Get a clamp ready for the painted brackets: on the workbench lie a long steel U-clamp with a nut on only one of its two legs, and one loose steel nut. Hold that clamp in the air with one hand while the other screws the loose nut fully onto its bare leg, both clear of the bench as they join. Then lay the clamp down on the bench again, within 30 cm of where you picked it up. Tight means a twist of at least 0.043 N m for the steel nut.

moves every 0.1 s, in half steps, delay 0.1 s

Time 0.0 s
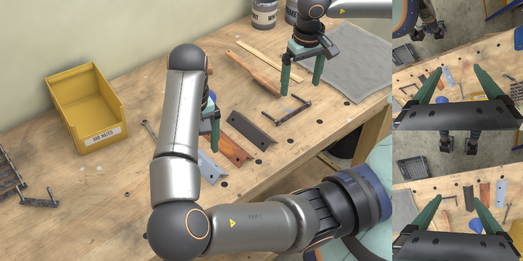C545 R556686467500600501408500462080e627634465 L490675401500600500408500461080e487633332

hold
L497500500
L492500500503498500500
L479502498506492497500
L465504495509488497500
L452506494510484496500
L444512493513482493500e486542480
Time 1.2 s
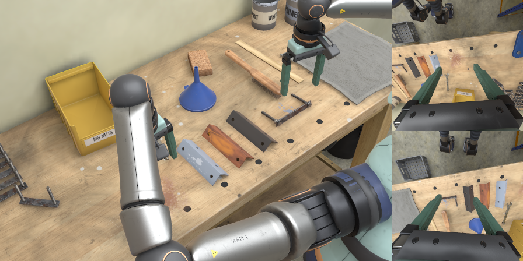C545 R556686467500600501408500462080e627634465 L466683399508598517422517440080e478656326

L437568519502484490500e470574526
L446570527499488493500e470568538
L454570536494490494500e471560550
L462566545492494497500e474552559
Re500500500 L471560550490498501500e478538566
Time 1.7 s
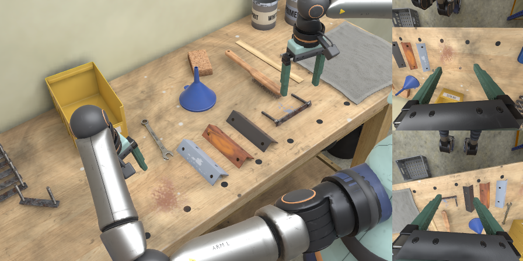C545 R556686467500600501408500462080e627634465 L452700404514597519431523431080e472671335

L475548552487500507500e481526563
L479534553487500510500e483514569
L482526551486502511500e488506565
L484516541487502513500e492498555
L487508535490502513500e495494544
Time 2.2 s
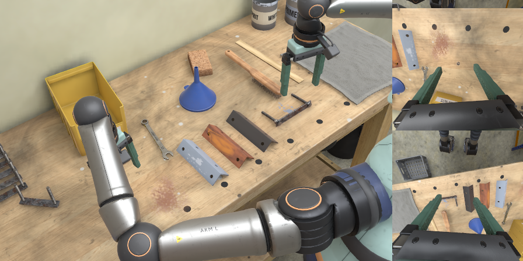C545 R556687467500600501408500462080e627634465 L445712419508600506430510429080e467677356

L491502528493502510500e498494535
L491500520494502508500e498494524
L494500511497500506500
hold
hold
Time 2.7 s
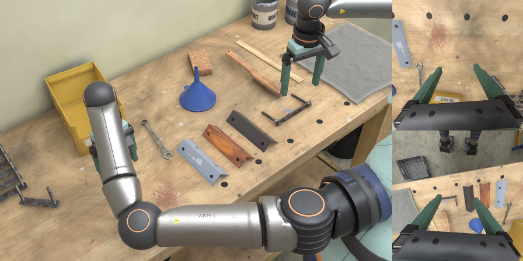C545 R556686467500600501408500462080e627634465 L443713425501600500429500429080e467676362

R501504507500506500460 L500502500499500501460
R503510514500512500460 L500506500499500501460
R507518524499520499460 L501510501500502500460
R508522531499526499464 L500512500500502500466
R509528538499532499500 L500514500
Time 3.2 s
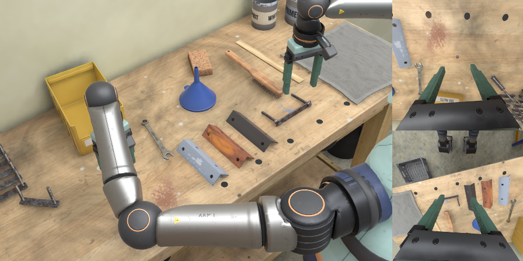C545 R557689470500600500404500472057e628636466 L443714425500600500429500430055e467676361

R511532543499536499500 L500516500
R511534543499538499500 L500516500
R511534543499538499500 L500516500500502500500
R509536541499536499500 L500518500
R509536541499536496500 L500518500
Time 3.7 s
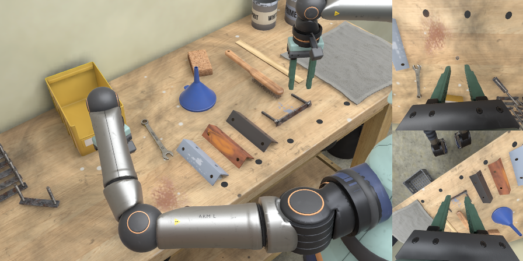C545 R560698482501600498400502506034e629641469 L443718425500600499428499430035e467677360

R511538540499538496500 L500516500
R511540537500538497500 L500516500500502500500
R511542537500538497500e497514506 L500516500
R509542536500538497500 L500516500
R508544531500538497500 L500518500
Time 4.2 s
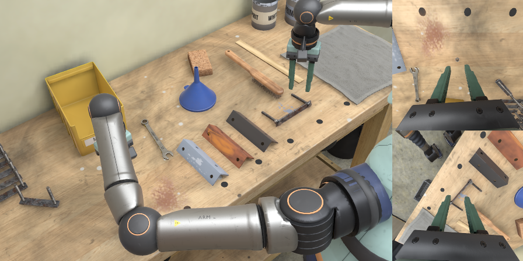C545 R562708491503600496407504537034e628645471 L443722425500600499427499431035e467678360

R508548528500538497500 L500518500500502500500
R509548524500536497500 L500518500
R507550518500536497500 L500516500
R505546514500534497500 L500514500
R504542510500530497500 L500514500
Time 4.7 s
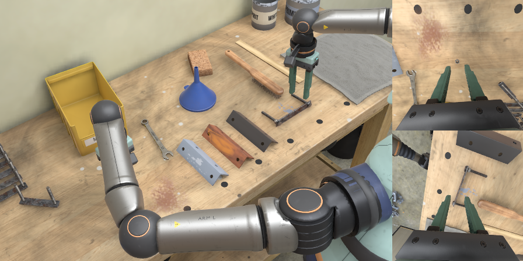C545 R565722498505600494428507569034e626652473 L443727425500600499427499432035e467679359

R504532504500522497500 L500510500500502500500
R503522500500514497500 L500506500
R500514500500508500500
R500508500500504500500 L500502500
R500502500500502500500
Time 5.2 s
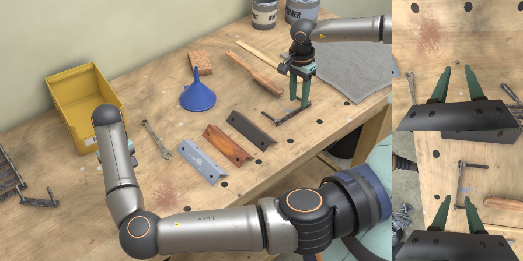C545 R565728499505600493440509579034e626655474 L443729425500600499426499433035e467680359

R500500500
R500500500
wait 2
R500502500500500500486 L500502500500500500490
R500506497 L501506499500498500500
R499510496 L503510497
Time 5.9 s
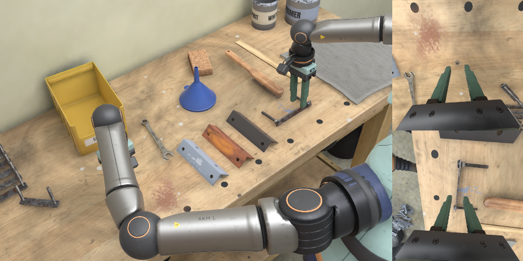C545 R565729499505600493440509580020e626655474 L443730425500600499427499432025e467680358

R499512496 L501510496500498500500
R499512496 L500508497
R499510496 L501508499501498499500
R500510497 L503510497
R500512497 L503510497501498501500
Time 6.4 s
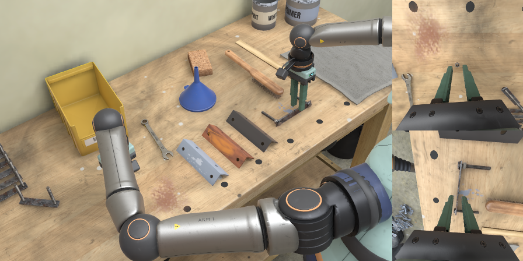C545 R565732498505600493440509580020e626656474 L443732424500600500428500431025e467680357

R501512499 L501510499500498500500
R500512500 L500510500500498500500
R500512500 L501510501500498500500
R500510500 L500508500
R501508499 L500506500
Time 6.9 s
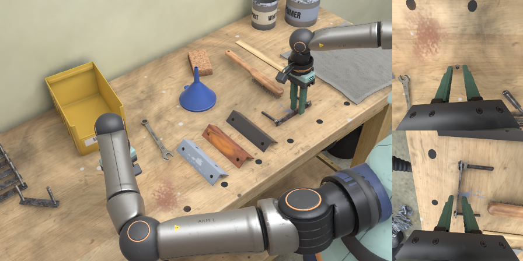C545 R565735498505600493440509579020e625658475 L444735424500600500429500430025e467681356

R500506500 L500506500
R500504500 L500506500
L500506500
L500508500
L500510500
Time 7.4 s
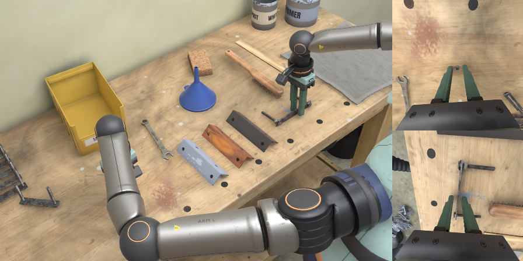C545 R565736498505600493440509580020e625658475 L444737424500600500429500430025e467681356

L500510500
L500510500
L500508500
L500508500
L500510500
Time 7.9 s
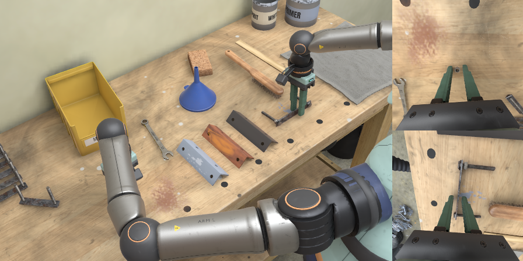C545 R565736498505600493440509580020e625658475 L444739424500600500429500430025e467682356

L500500500
hold
hold
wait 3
R500504500 L499500501
R500506500500500500480 L497500503500500500476
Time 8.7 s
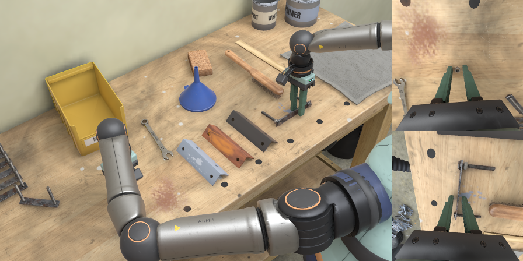C545 R565736498505600493440509580020e625658475 L444739424500600500429500430024e467682356

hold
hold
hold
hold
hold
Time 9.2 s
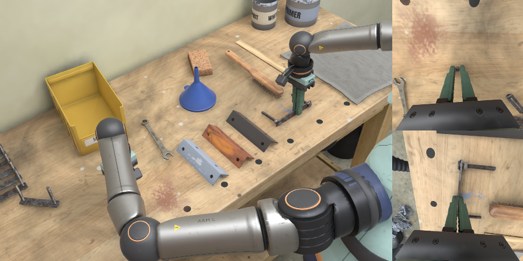C545 R565737498505600493440509580003e625658475 L443739424500600500429500430012e467682357

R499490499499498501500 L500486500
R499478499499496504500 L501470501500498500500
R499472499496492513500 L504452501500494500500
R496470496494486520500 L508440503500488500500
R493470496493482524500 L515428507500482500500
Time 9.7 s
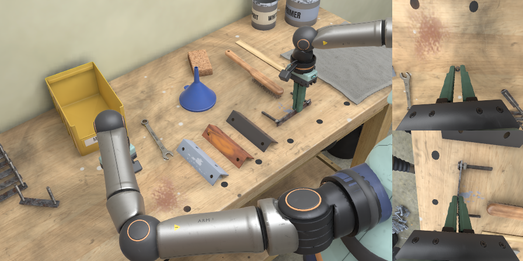C545 R565732497497599490434506575004e630657476 L444729425500600500432500426013e467680357

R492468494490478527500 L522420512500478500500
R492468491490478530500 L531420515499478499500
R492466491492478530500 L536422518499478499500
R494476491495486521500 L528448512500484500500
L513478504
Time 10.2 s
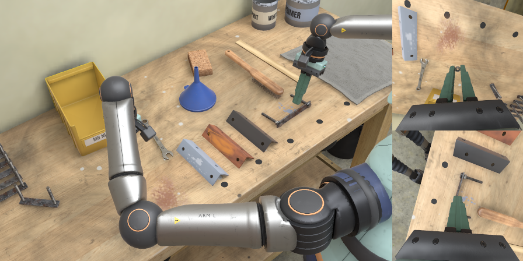C545 R563724495476595481422493562000e642658478 L452710428499600500447500415013e467677364

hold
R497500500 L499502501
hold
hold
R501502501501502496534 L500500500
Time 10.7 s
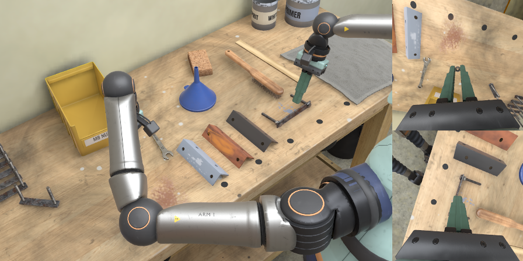C545 R563723495476595481422492562000e642658478 L452710429500600500448500415012e467677364

R503504503503506492500
R504506507503510486500
R506510509503512480500
R507512507507514476500
R508512509509516475500
